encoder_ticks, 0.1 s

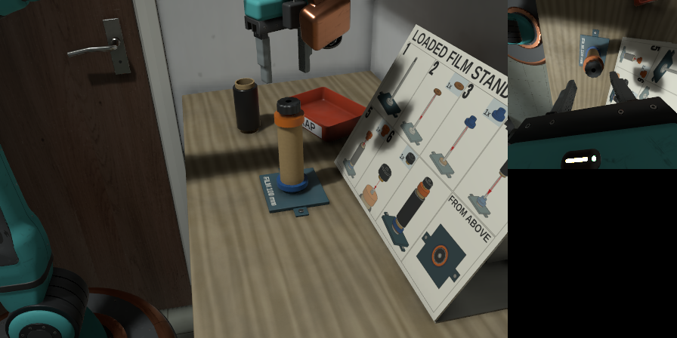R joints 6 -7 92 0 95 67, 576 -57 1102, 0 0 -100, 96 28 0, 62. Camera 384 -800 1391, 14 84 -53, 97 -21 -8
2120,1970,3094,2048,3127,2814,62

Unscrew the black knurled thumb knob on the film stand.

2118,1973,3100,2049,3119,2980,62
